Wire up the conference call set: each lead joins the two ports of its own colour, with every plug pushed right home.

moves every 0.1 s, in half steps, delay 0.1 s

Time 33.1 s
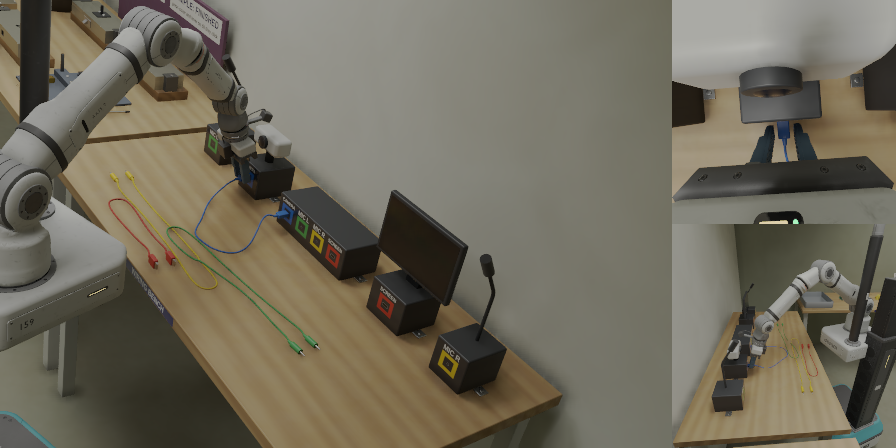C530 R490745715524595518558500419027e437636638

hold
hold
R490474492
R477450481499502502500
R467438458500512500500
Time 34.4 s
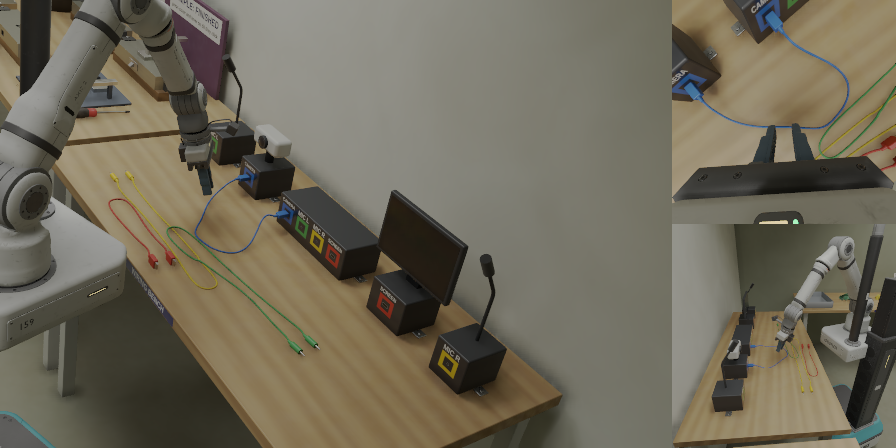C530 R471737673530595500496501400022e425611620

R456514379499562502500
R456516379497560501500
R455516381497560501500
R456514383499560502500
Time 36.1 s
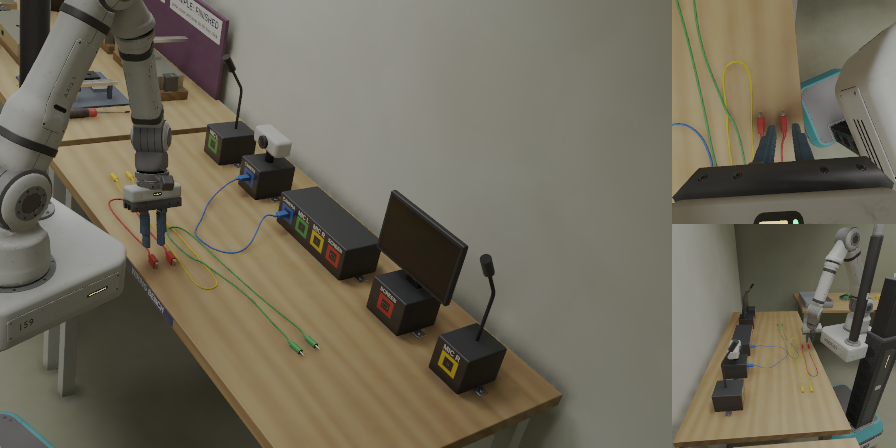C530 R452744621513595473418495443022e422601605

R513522500485498522500
R511518500486498520500
R510516502487500517500
R506516500492500510500
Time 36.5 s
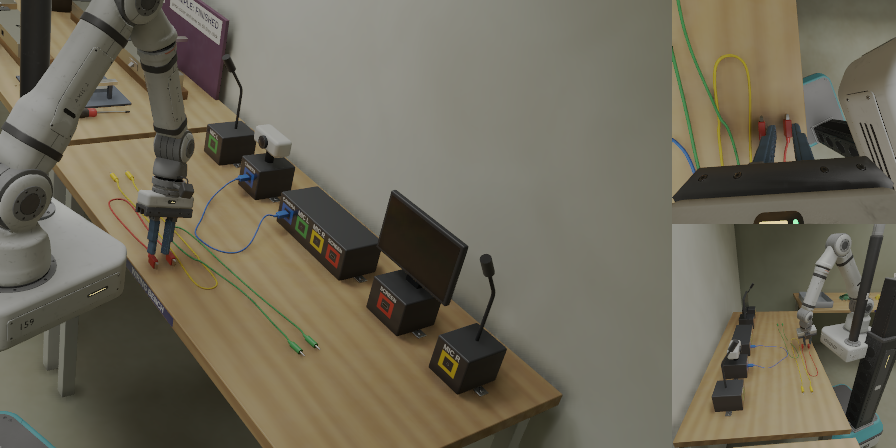C530 R454749621498593463420477444022e431608611

R501516498496500505500
R495512496491500514500
R490512492482500525500
R489514489475500531500
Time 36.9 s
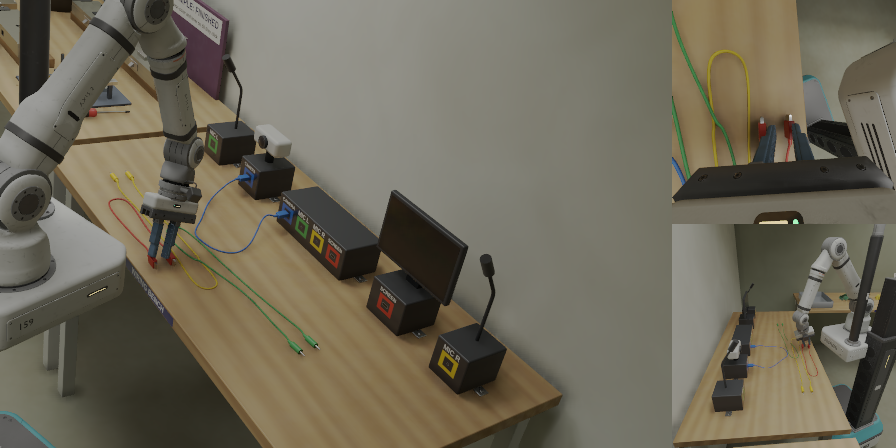C530 R454750621490590457423465446022e435612615

R487514489478500530500
R489514489491500514500
R490514492505500493500
R492512493517500477500
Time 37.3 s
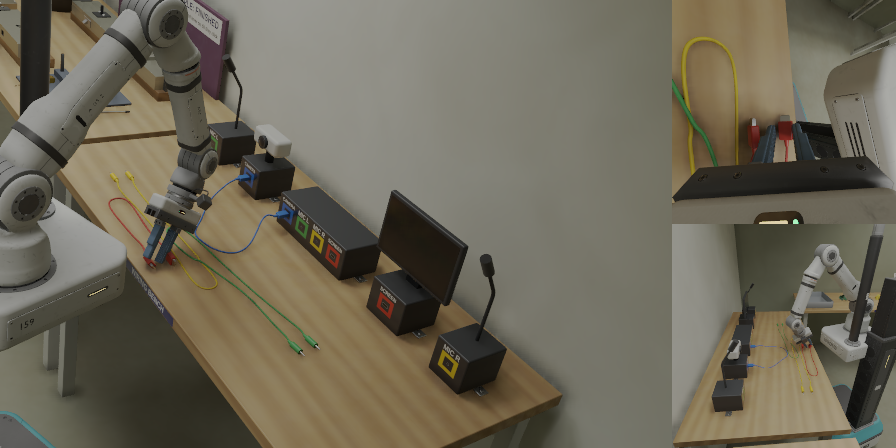C530 R451752619476582447430448451022e441619620

R491510490523500468500
R491512490525500460500
R491512490528500459497
R491512490527500463500
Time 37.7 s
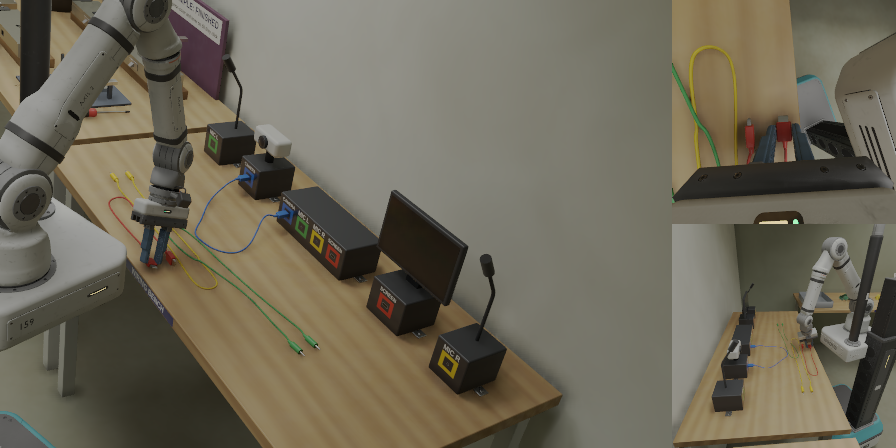C530 R451753618499593462420476445022e434612616

R492512493523500468500
R493512495516500480500
R493512497507500494490
R494512498500500500490
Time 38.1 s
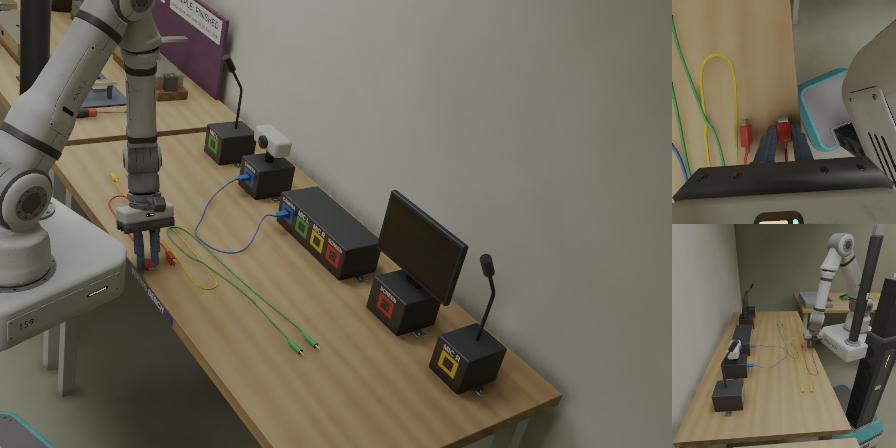C530 R450754617518595476418501442021e427608613

R494514498499500502490
hold
hold
R503484497
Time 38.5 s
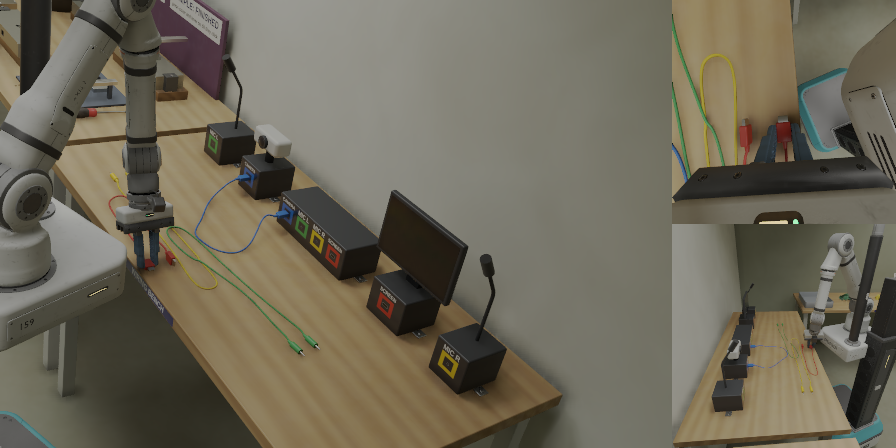C530 R450754617518595475418500442020e427608613

R514452497
R534426496500494500500
R553420494500486500500
R585440496500468500500
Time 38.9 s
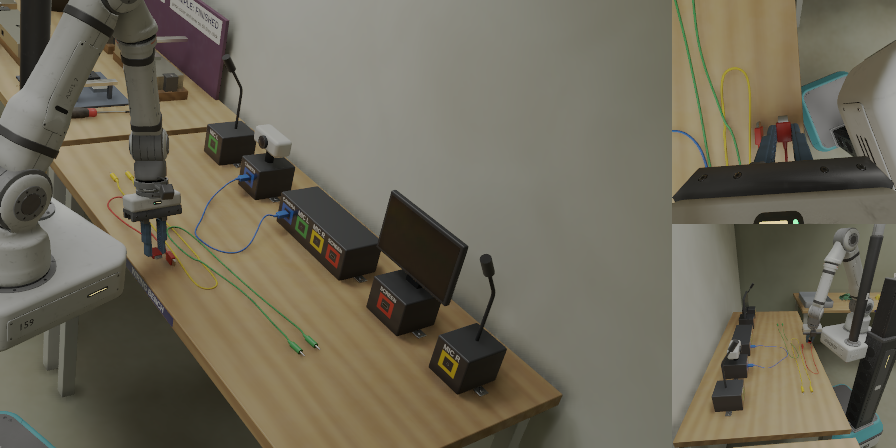C530 R454744616518596476420500440020e424602605

R612466493498452499500
R629488493499444497500
R632498494499440497500
R634500495499436497500
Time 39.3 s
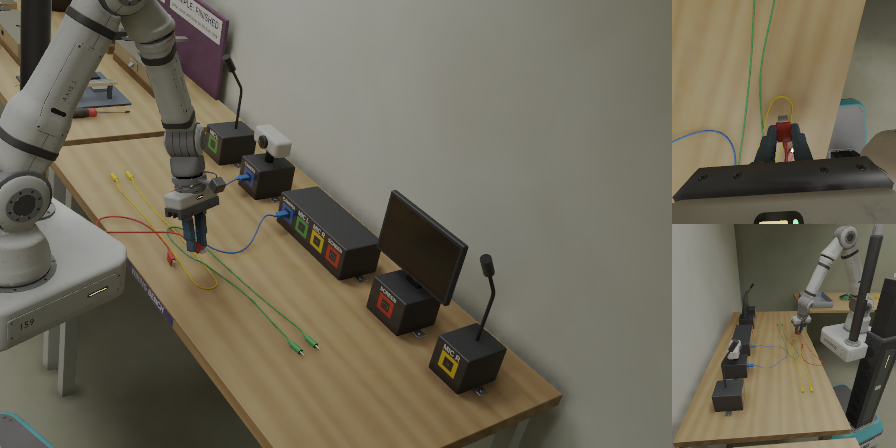C530 R478738615524596484445500417020e428599595

R634500495501436498500
R628500495501440498500
R620500494499444497500
R613500495499446497500
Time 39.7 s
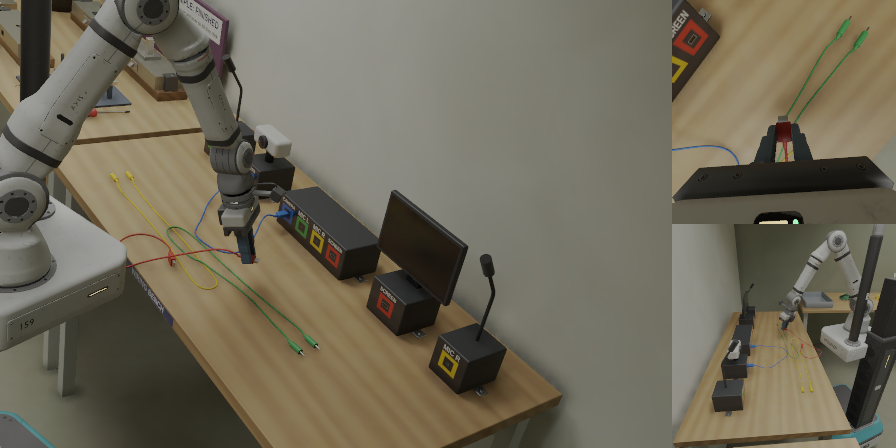C530 R505738614529596496486500401020e440603591

R608500496498448499500
R608500496498448499500
R609500494501446498500
R609500494501446498500
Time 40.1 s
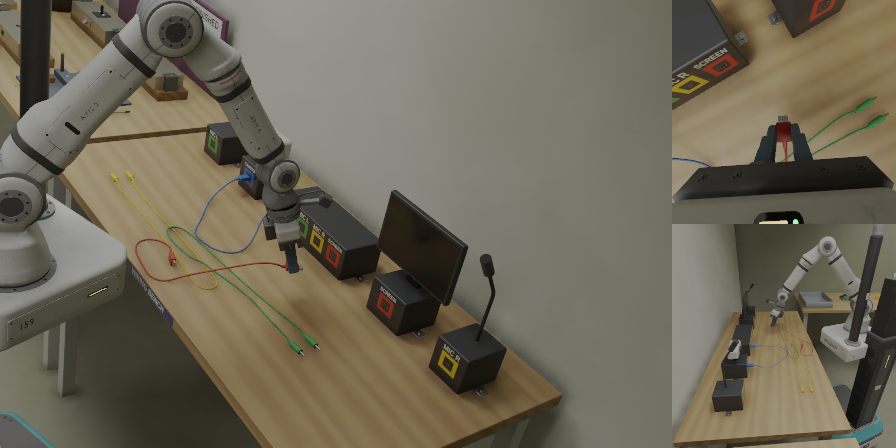C530 R528738612528596507523500403020e452610587

R600500495501450498500
R584500497498458499500
R558500498498470499500
R535500498501482498500
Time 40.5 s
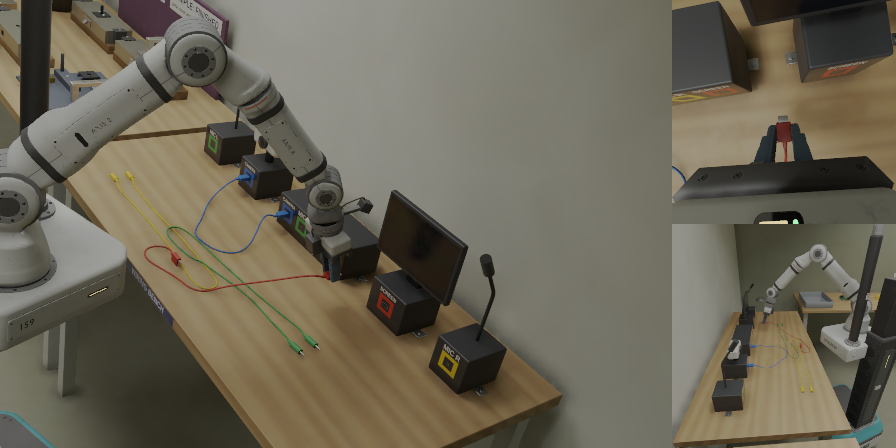C530 R548738611525596516554500416020e464619584

R515498499501492498500
hold
R500500500
hold
R500500500
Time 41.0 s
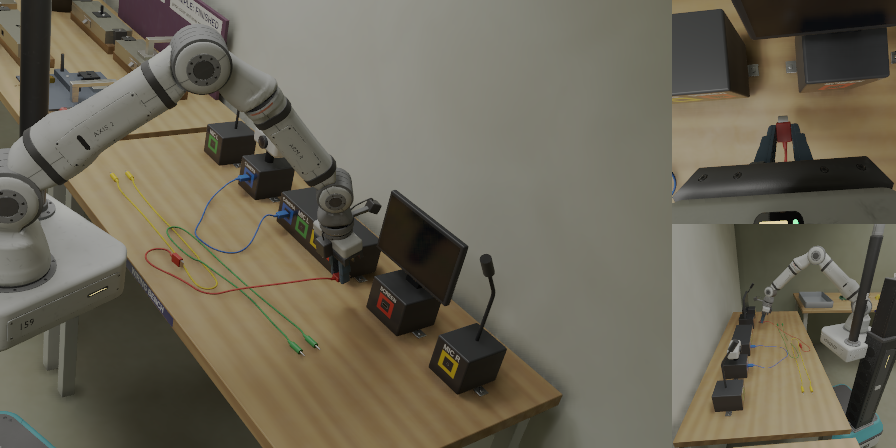C530 R551738611524595517558500419020e467622583

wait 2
R522504476
R544508452501500498500
R558514441
R560518443501500498500
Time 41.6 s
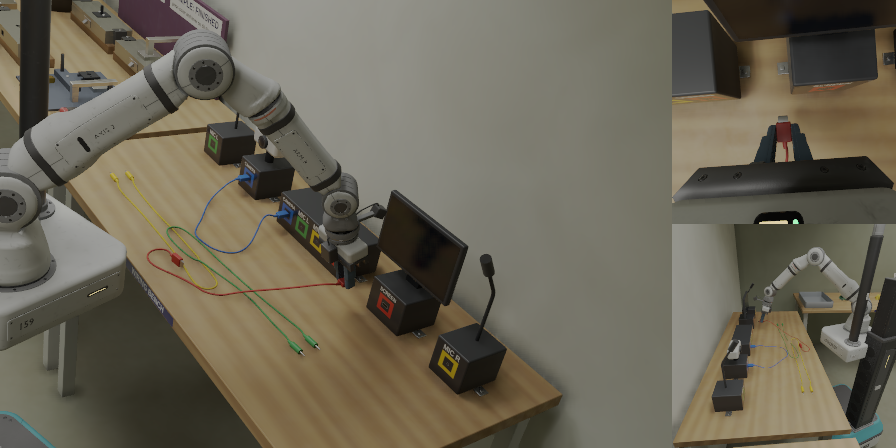C530 R555739606524595518558500419020e470624581

R559524458
R552528475
R536520494
R521508506
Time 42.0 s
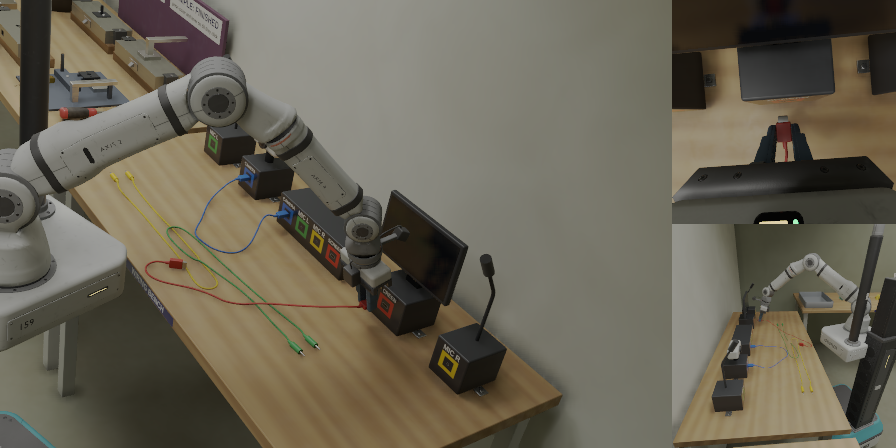C530 R568744597525595518558500419020e478633576

R510500508
hold
hold
hold
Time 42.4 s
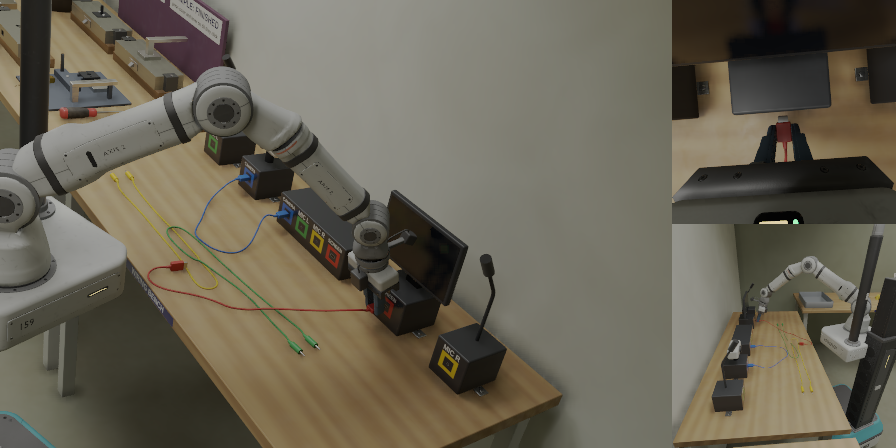C530 R571745598525595518558500419020e479636577

hold
R505500504
R512500509
R517500511
R517500511
R517498513
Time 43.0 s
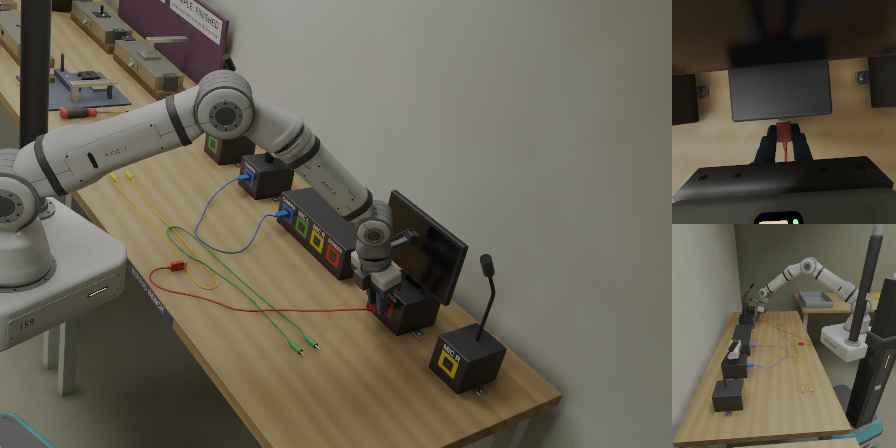C530 R572745599525595518558500419020e480638578

R520498514
R515498512
hold
hold
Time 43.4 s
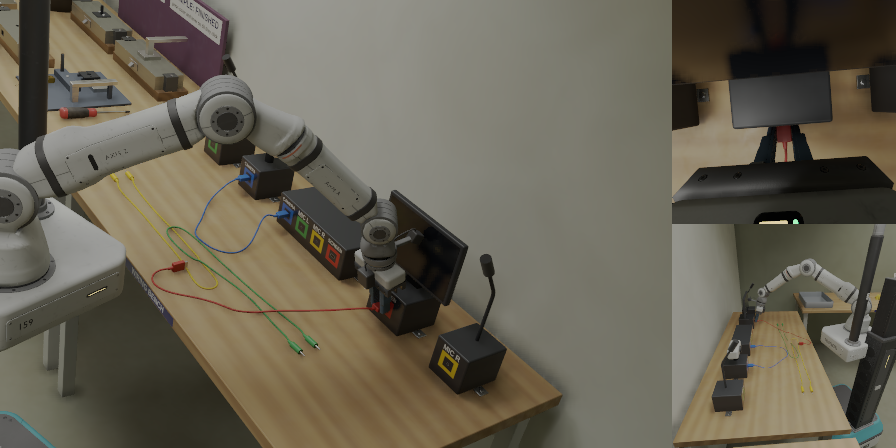C530 R574745600523596517558500419020e482640578

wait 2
R507498505
R498498499
R496498499
hold
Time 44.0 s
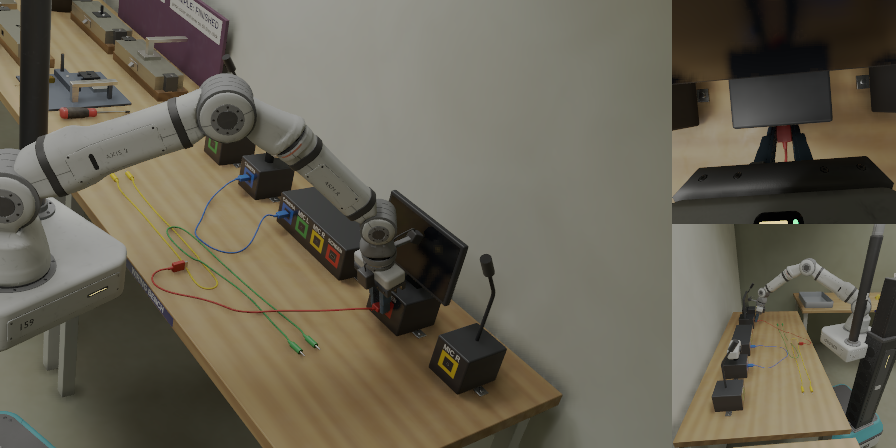C530 R574745600524595518558500419020e481639578

hold
R496498499500500500511
hold
hold
hold
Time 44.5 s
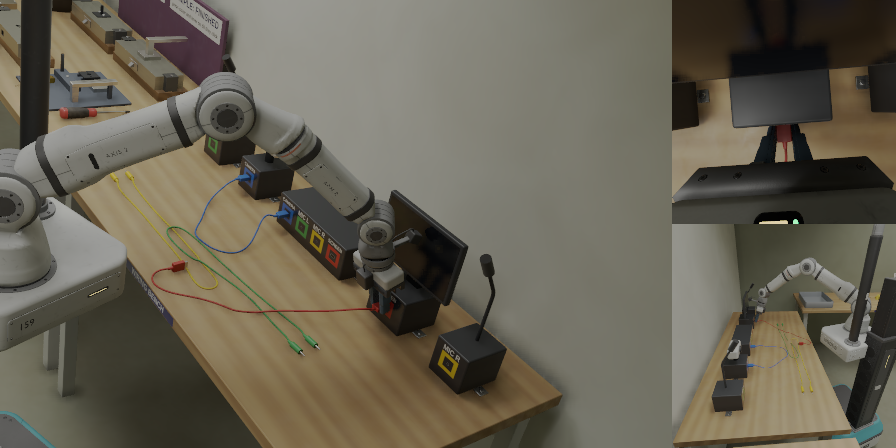C530 R574745600525595518558500419022e481638578

hold
hold
R490474492
R478448485
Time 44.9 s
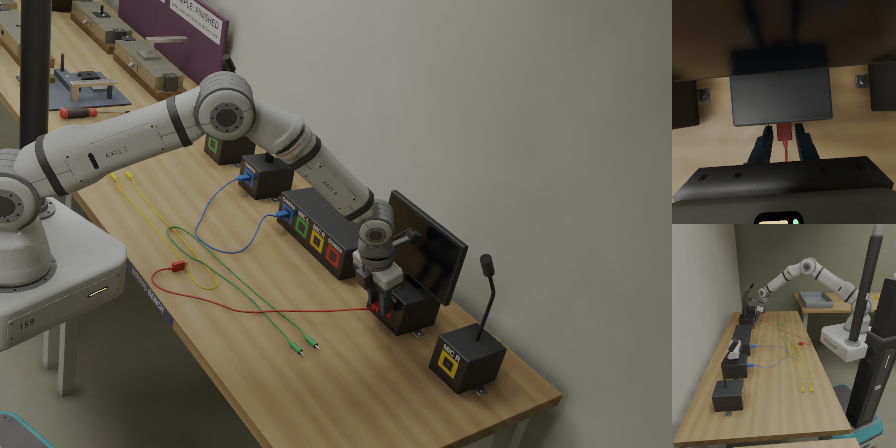C530 R573745600525595518558500419031e481638578

R465426480
R456418481499500502491
R444410485
R432406487499500504500
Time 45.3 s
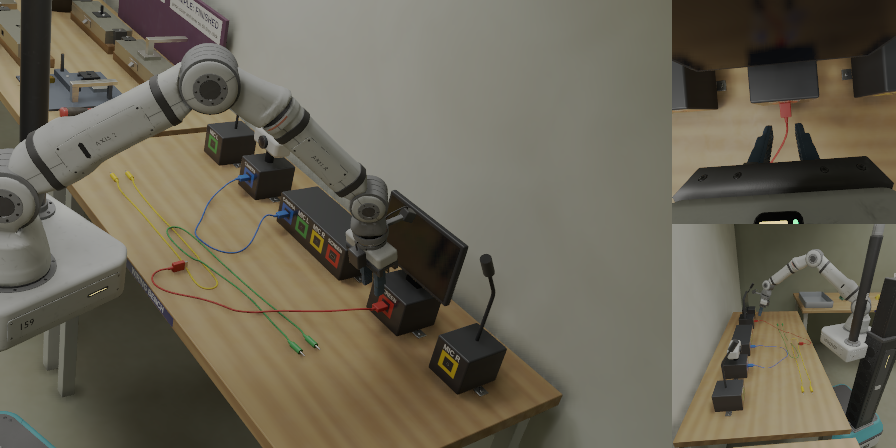C530 R565729596525595518558500419029e473626575

R427404490497502503500
R427404490497502503500
R424406491498502506500
R423406490498502506500
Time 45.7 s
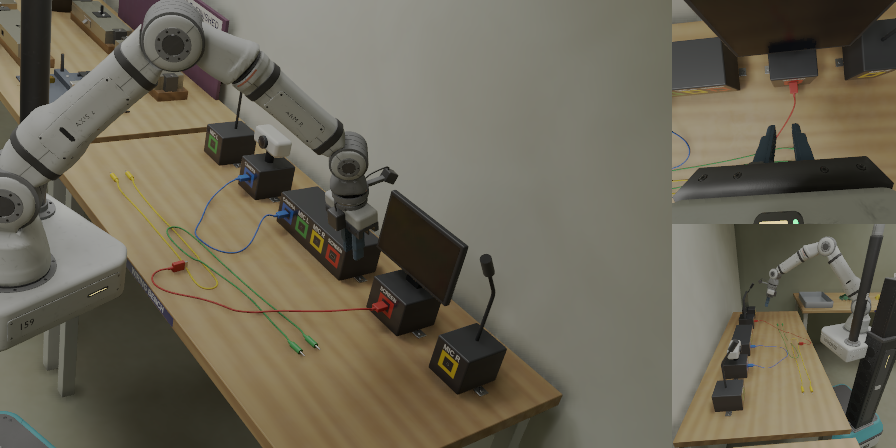C530 R550709594524596516557499418022e457610573

R416414490
R406428488496500505500
R394452486495502507500
R386476485495502507500
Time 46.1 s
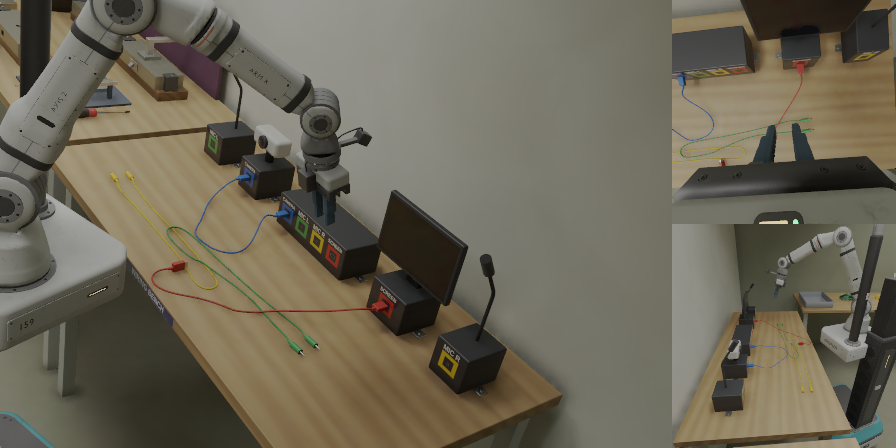C530 R532692591521597514557500418022e437598571

R385492482498502506500
R392498485498502506500
R417502488498502506500
R445502492
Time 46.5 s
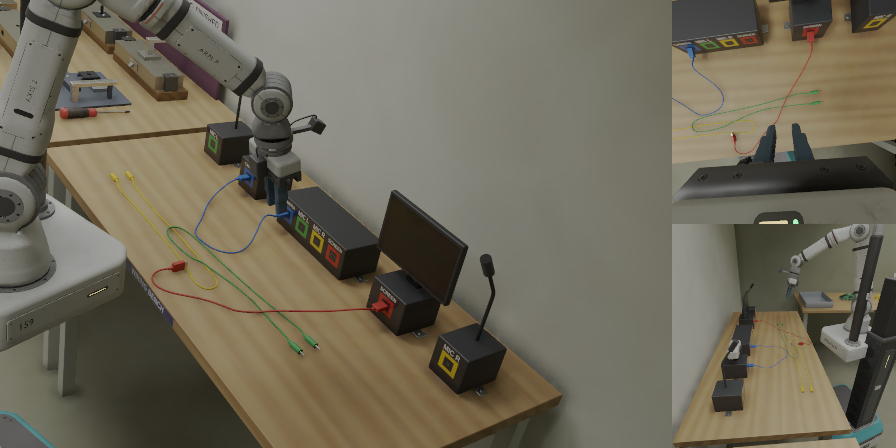C530 R508690588518598512555500417022e417591568

R474502497
R492500499499500502500
hold
hold
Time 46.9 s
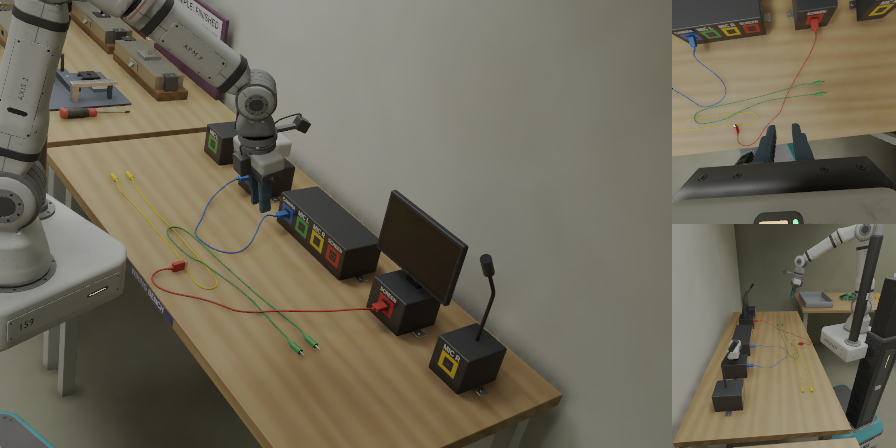C530 R503690588517598511555500416022e411590567

R500500504 B499499499
B493499502
B481499509
B469499517
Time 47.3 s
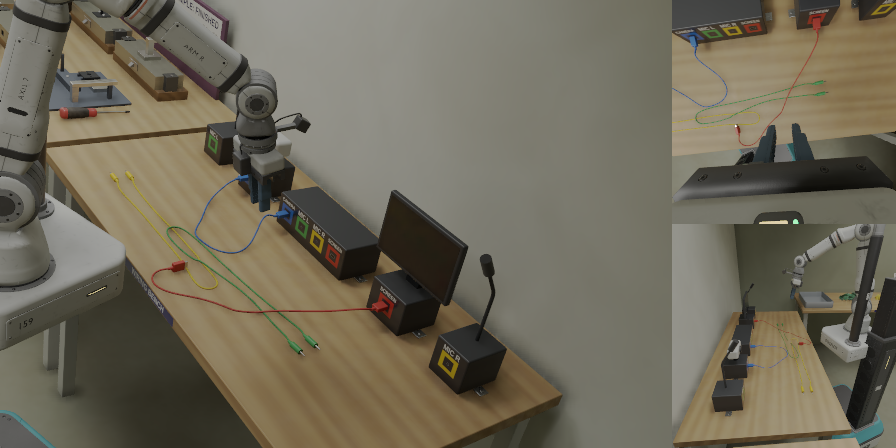C530 R502691590516598511555500417022e411590568

B462500520
B460501523
B462500524
B470500522
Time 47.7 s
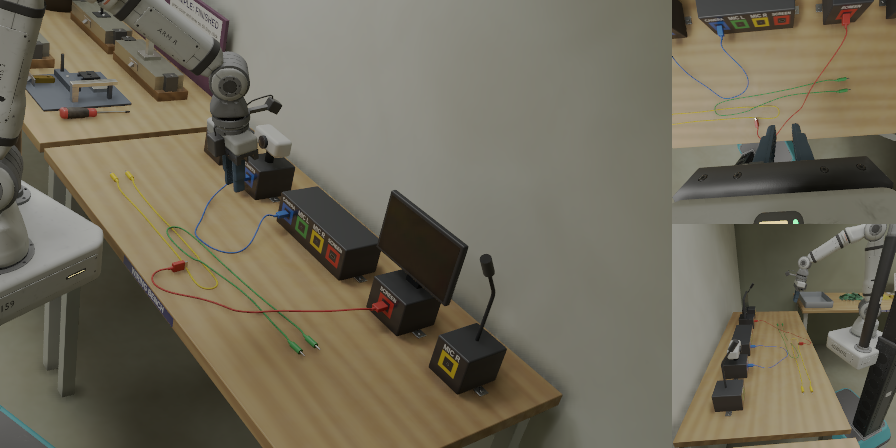C530 R487690605516598512559500420022e398590577

B483501514
hold
hold
hold
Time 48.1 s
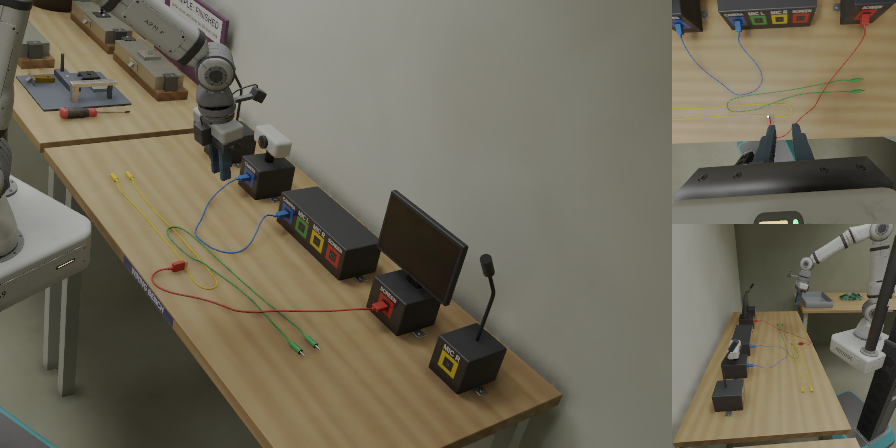C530 R482690612516598512562500421022e392590583

hold
hold
hold
R500502500 B500500500
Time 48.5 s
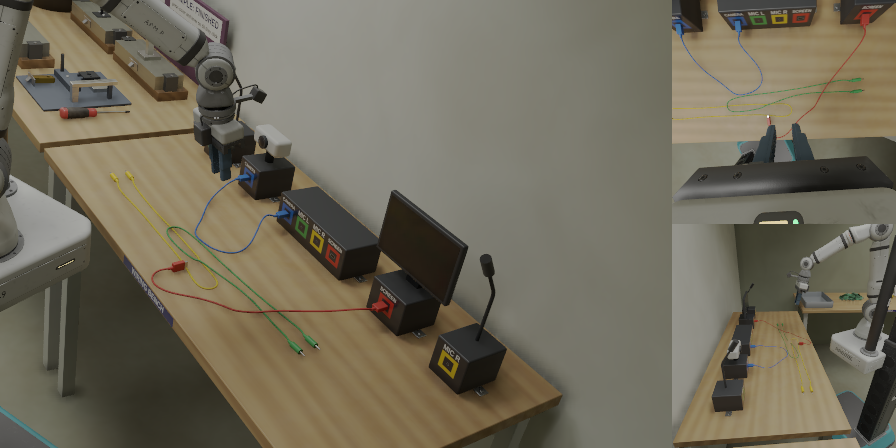C530 R482690612516598512562500421022e392590583

R500512500e500512500
R500526500e500528500
R500540500e500540500
R500548500e502544501
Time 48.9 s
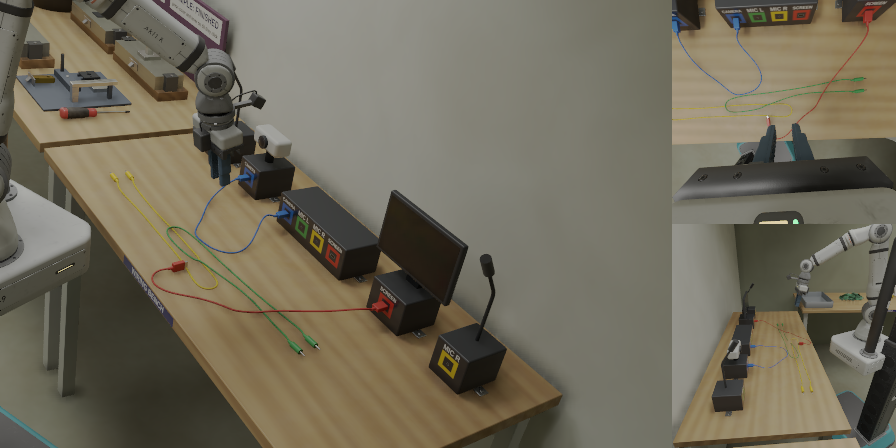C530 R482694612516598512562500421022e392593583

R500554500e506544502
R500546500e502542501
R500540500e500542500
R498542499e500542500
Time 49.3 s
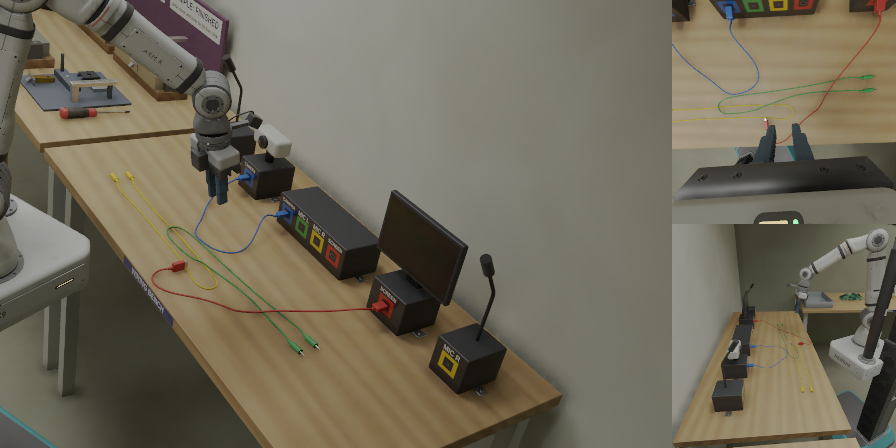C530 R482705612516598512562500421022e393602583

R500542500e500542500
R500542500e500542500
R500540500e500542500
R500540500e500542500
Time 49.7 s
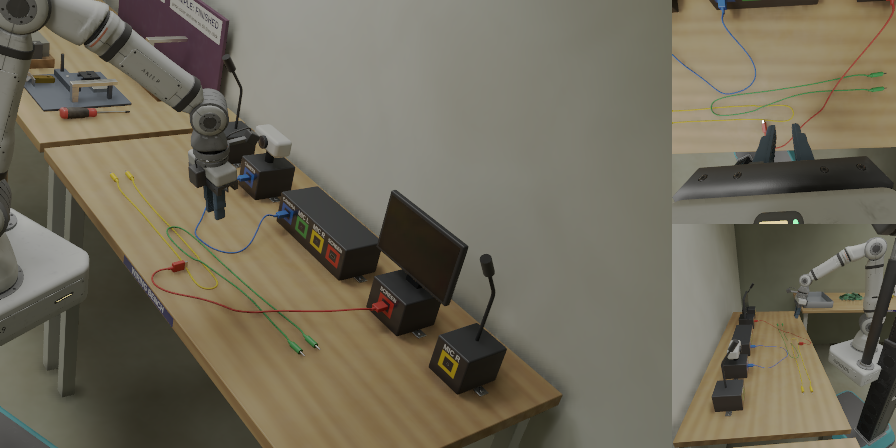C530 R482714612516598512562500421022e393611583

R500538500e498542499
R500542500e500542500
R500538500e498542499
R500530500e494542498
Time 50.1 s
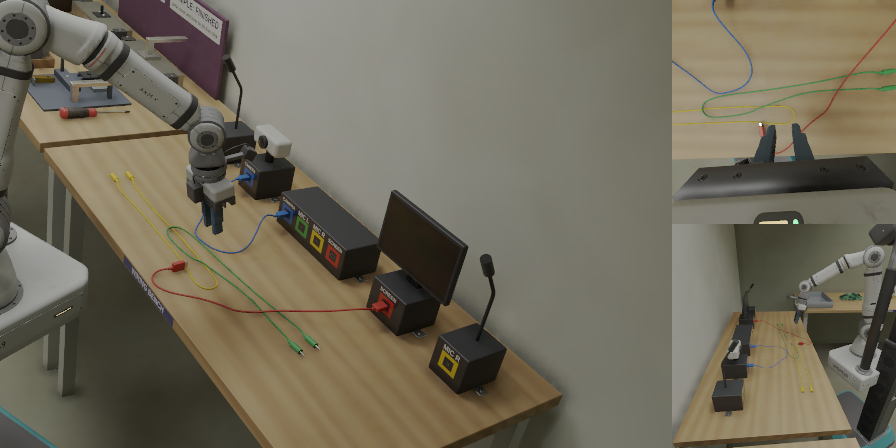C530 R482723612516598512562500421022e393620583

hold
hold
R500500500
hold
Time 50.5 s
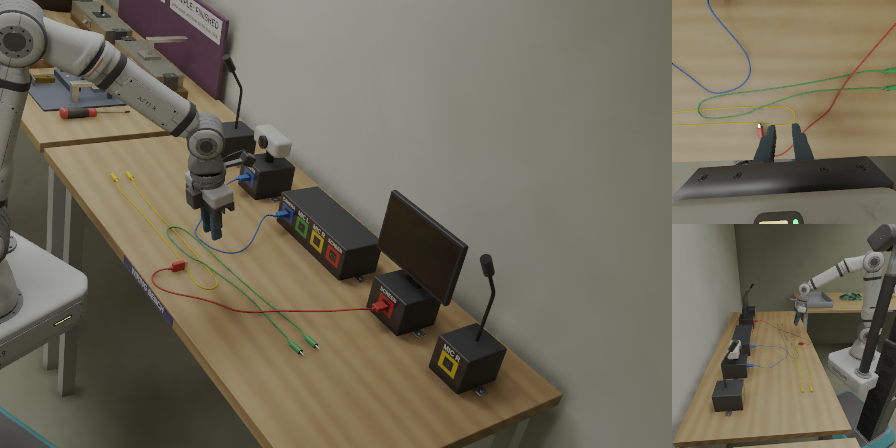C530 R482725612516598512562500421022e392625583

hold
R483518506501500498500
R463538514504500495500
R445556520507500492500
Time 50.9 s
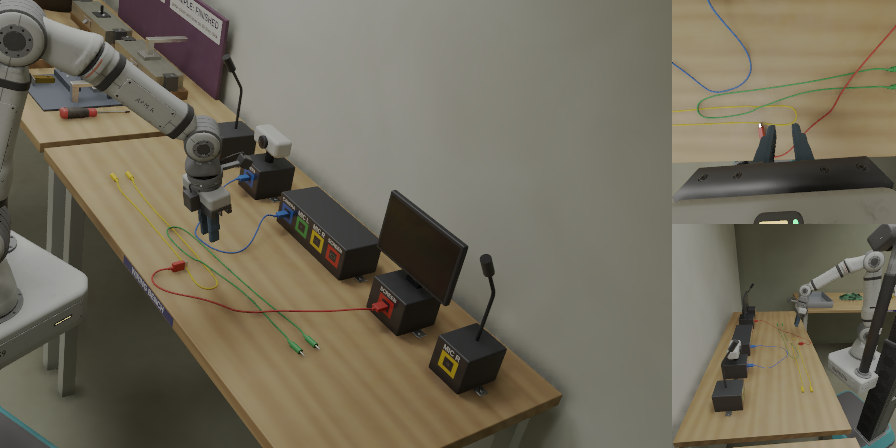C530 R479728613516598513562500421022e391625583

R441564521507500492500
R448558519505500493500
R460542515504500495500
R473526509503500497500
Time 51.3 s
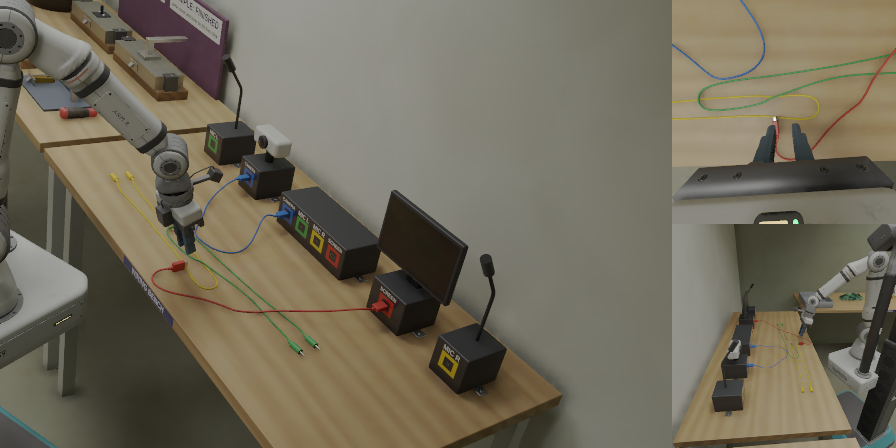C530 R468740617522596517562500421022e387624583

R485516505
R495508502
hold
hold
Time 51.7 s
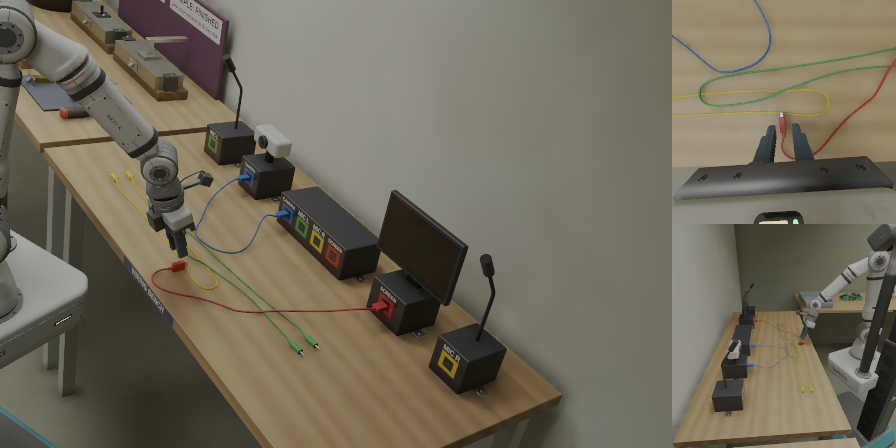C530 R465743618523596518562500421022e387624583

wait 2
R503510499509498505500
R505518498517498513500
R508524496522496517500
R508522496522496517500
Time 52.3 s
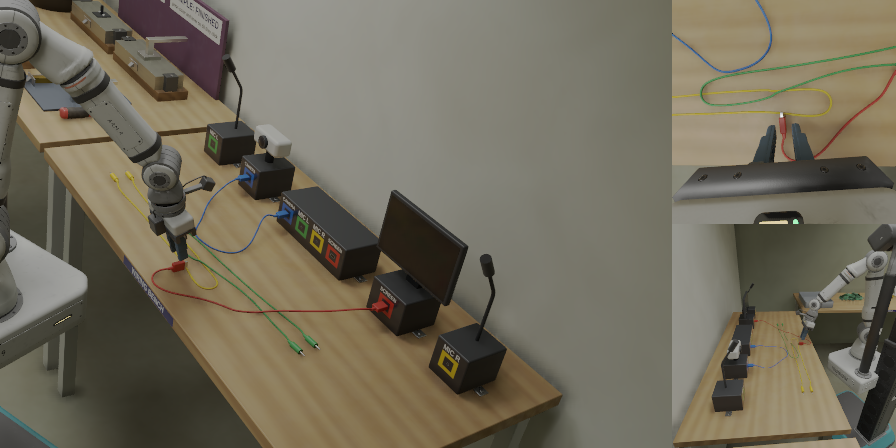C530 R466745618519595524562507422022e390625583

R508520496520496516500
R507518498515498512500
R504518500508498507500
R500516500505500504500
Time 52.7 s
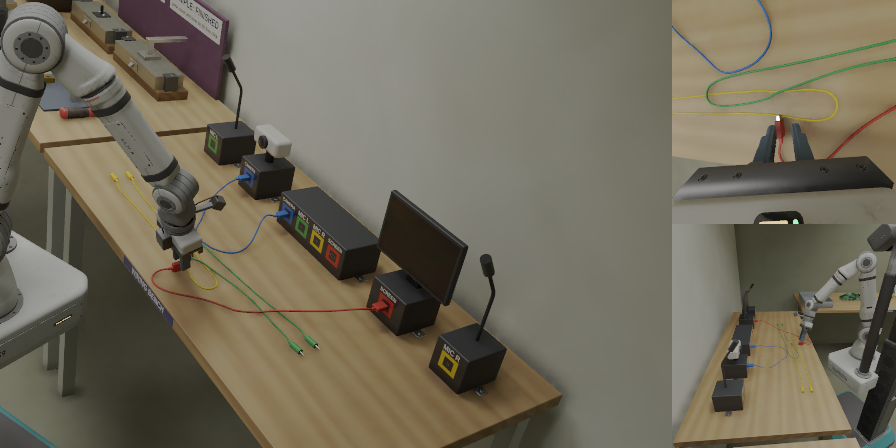C530 R468749617508592537562525426022e400627583

R495512502513500511500
R491512507524500522500
R489512511531500526500
R489514513529500526500
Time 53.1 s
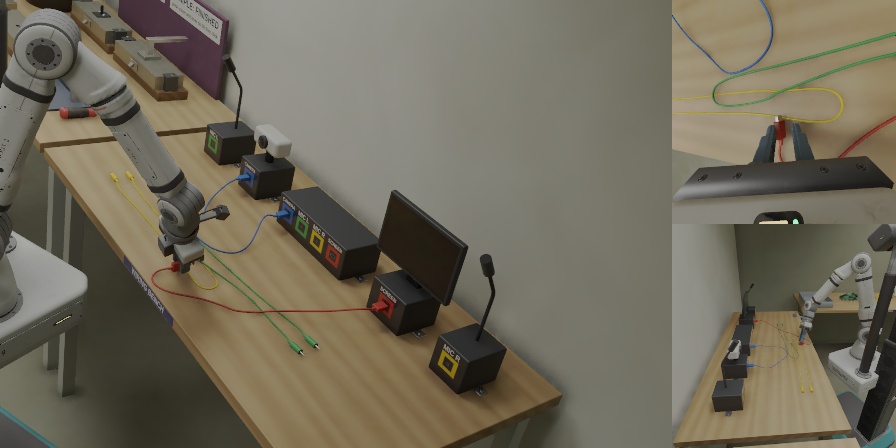C530 R467751618500588547560538429022e406628583

R489514513512498513500
R490514509493498495500
R491512507477500481500
R493510508469500474500
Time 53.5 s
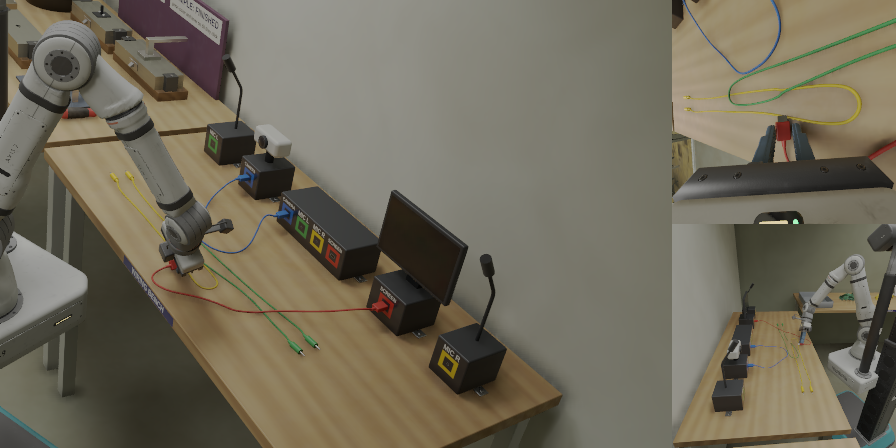C530 R465752620492582557556551435022e412630582

R491512507462500471500
R490512509461500468496
R491512507463500469500
R493512506469500474500
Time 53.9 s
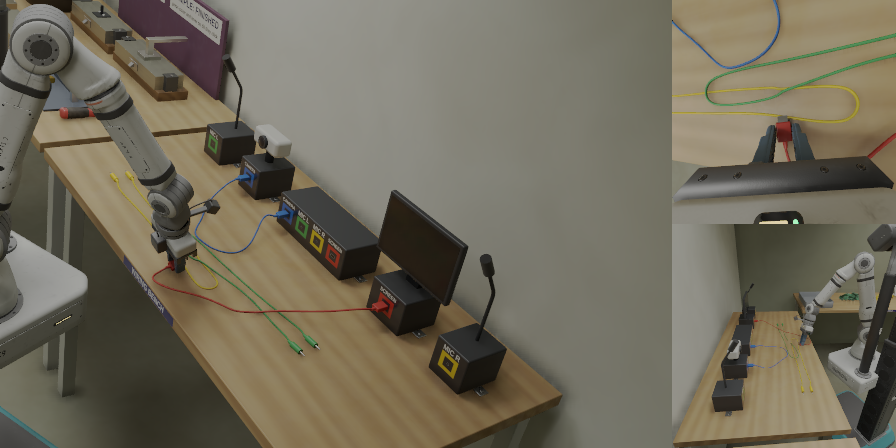C530 R464754621510594533563520425023e400627586

R497512507483500483500
R497512507494500493490
R500512506500500500490
R500512504501500503490
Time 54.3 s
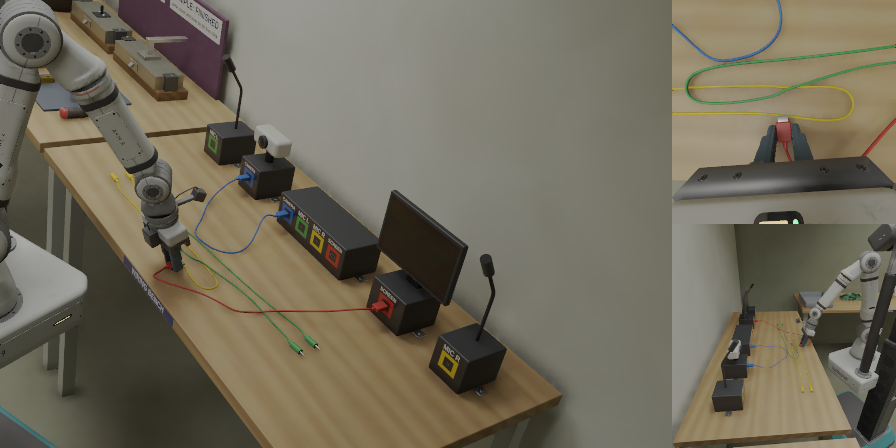C530 R463755621523595519564499424020e396626587

hold
hold
R506482507
R516452508
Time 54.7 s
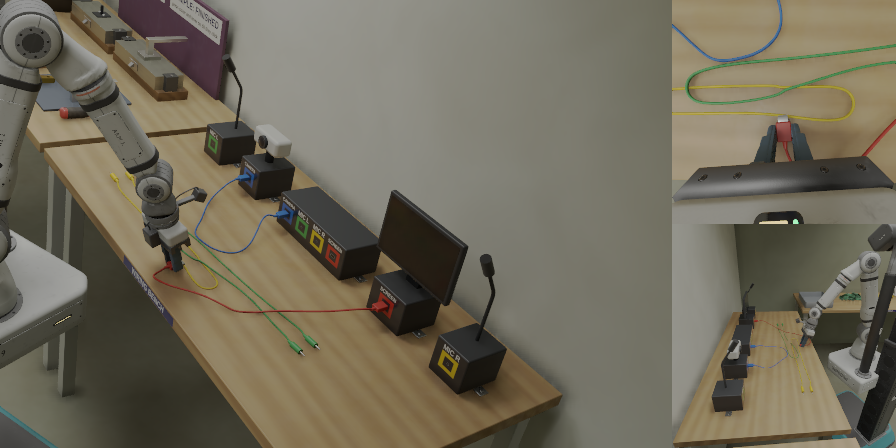C530 R463755621522595519565500424020e396626587

R534426506
R553420507
R583442512500502500500
R609468517498504499500
